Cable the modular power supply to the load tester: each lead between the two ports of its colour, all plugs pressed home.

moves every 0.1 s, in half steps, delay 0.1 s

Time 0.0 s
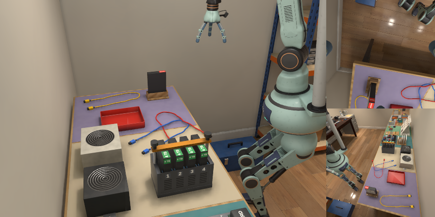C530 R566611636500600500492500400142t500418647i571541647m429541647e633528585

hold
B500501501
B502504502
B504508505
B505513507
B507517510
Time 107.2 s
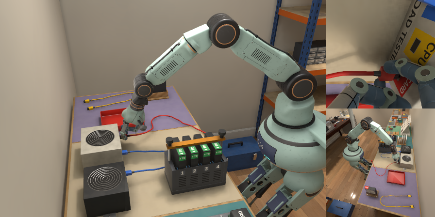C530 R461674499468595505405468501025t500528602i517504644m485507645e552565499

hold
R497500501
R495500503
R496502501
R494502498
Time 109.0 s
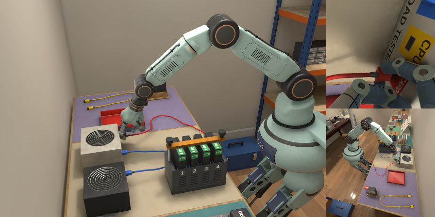C530 R458674499464593505407464501024t500528602i515500642m485507645e551566499

hold
hold
Rm508497500
Rm515493492
hold
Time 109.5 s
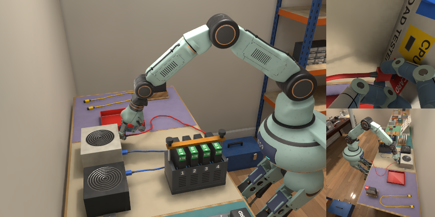C530 R458674499464593505407464501024t500528602i515500642m484506646e551566499

Rt500500499m516495491
Rt500500498i490503497m514497493
Rm513498494
Ri489502496
hold
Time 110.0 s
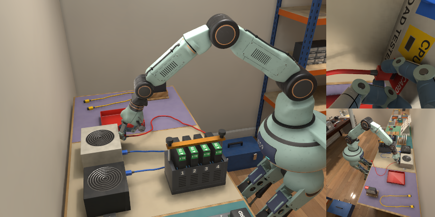C530 R458674499464593505407464501023t500528600i516500643m486504644e551566499

hold
R496500501498498506500t500500502
R494500500498496512500
R494500500
R496500499499498504500i490504497
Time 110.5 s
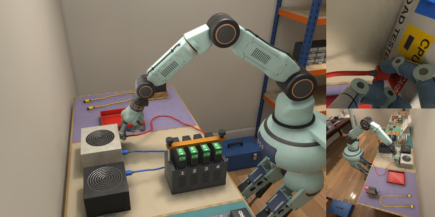C530 R458674499459591503409459499023t500528602i516499642m486504644e552565500

R496500499
Rt500500498
Rt500500499m512498499
Rm521493487
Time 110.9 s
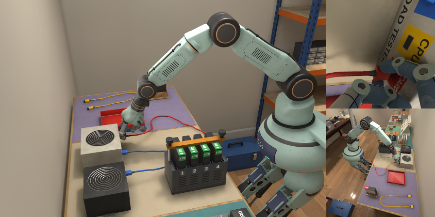C530 R458674499459591502409459499023t500528601i516499642m486503644e552564500

Rt500500501
hold
Rt500500501i486503496m517498490
Ri485502495m515499492
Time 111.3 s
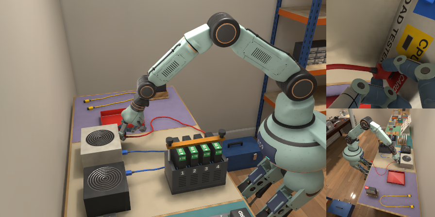C530 R457674499459591502409459499023t500528602i519500643m489500642e552564500

Ri484501494m515500492
hold
hold
hold
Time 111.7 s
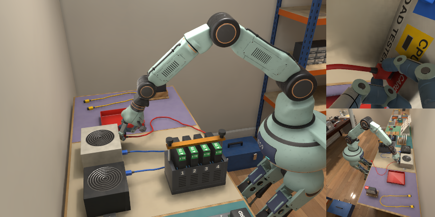C530 R457674499459591502409459499023t500528602i519500642m489500642e552564500

R497500503502490501500
R496500507504480501500
R494500504501484504500
R493500502499494510500
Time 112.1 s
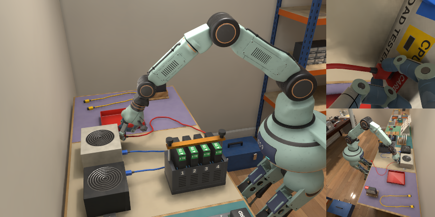C530 R457674499458591500410458490023t500528602i519499642m489500642e552564501

hold
hold
hold
Ri483503501m514499495
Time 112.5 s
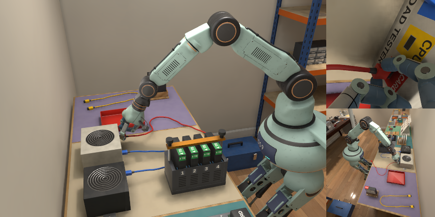C530 R457674499454589498412455489023t500528602i519499642m489499642e552564501

Ri477499492m522495484
hold
hold
hold
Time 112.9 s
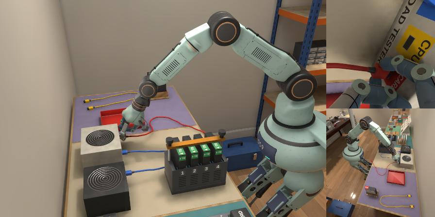C530 R456674499454589498412454489023t500528602i518497643m489497641e552564501

Rm522498486
hold
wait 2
R498502506500490500500
R497502508497480501500
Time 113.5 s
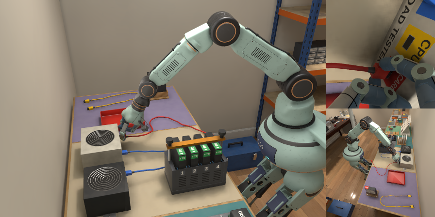C530 R456674499454589498412454488023t500528602i518497643m489497641e552564502

R494500504496484507500
R491500503496494511500
R491500501499500508500
R494500498
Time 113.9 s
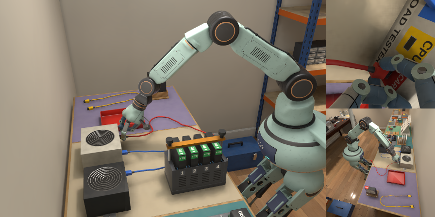C530 R456674499451586491415450482024t500528602i519495643m489495640e552564503

hold
hold
R494500506
R492500512
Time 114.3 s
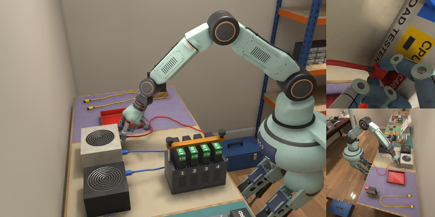C530 R456674499450586491416449482024t500528602i519495642m489494640e552564503

R492500512
hold
R496502501
R495502496
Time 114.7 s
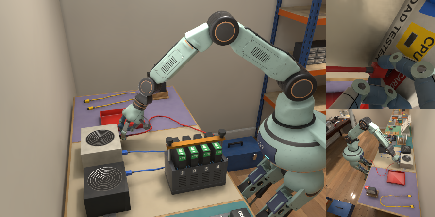C530 R455674500450586491416450482024t500528602i520493642m491495639e552564504

hold
hold
R496502499
hold
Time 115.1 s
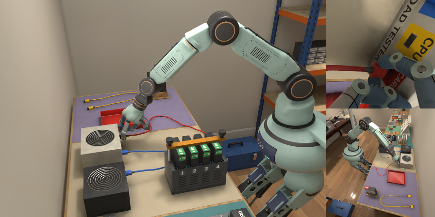C530 R455674500450586491416449482024t500528602i520493642m490495639e552564504

hold
R494502500494504500500
R492502499488508498500
R493502502
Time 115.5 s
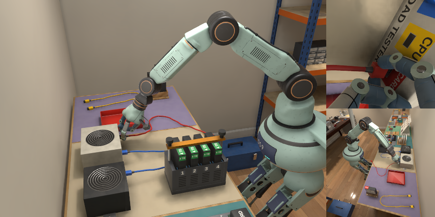C530 R455674499451586489415449487024t500528602i520493642m490495639e552564504

R492502506
hold
R493502502
R495502496
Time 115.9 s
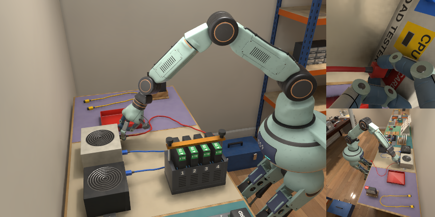C530 R455674500451586488415449487024t500528602i520492642m491495639e552564504

R497500491
R497502491
hold
R494502498
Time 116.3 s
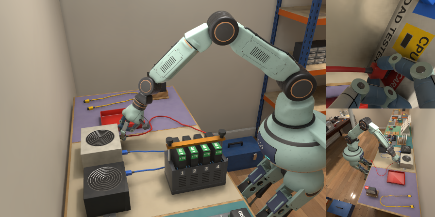C530 R455674499451586488415449487024t500528602i518493642m489495640e552564504

R492502504
hold
hold
hold
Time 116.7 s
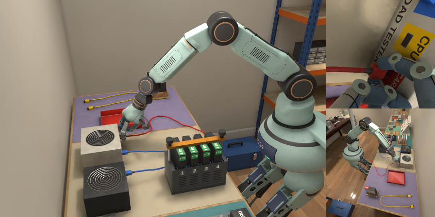C530 R455674499451586488415449487024t500528602i519492641m489495639e552564504

hold
Rm522499486
Rm523498484
hold
hold
hold
Rm522499485
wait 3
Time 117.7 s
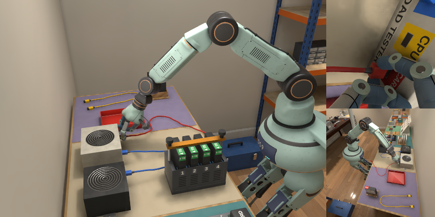C530 R455674499451586488415449487024t500528602i519492641m489495639e552564504

R494500500496504501500
R492500499492508499500
R491500503
R492502506498502499500
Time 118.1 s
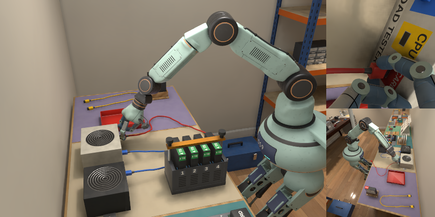C530 R455674499451586486414450492025t500528602i519491641m489494639e552565505

R492502506
hold
R495502496
R497502489
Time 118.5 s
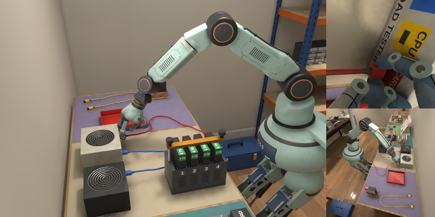C530 R455674499451586486414450492025t500528602i519491641m489494638e552565505

hold
hold
R494502500
R494502504
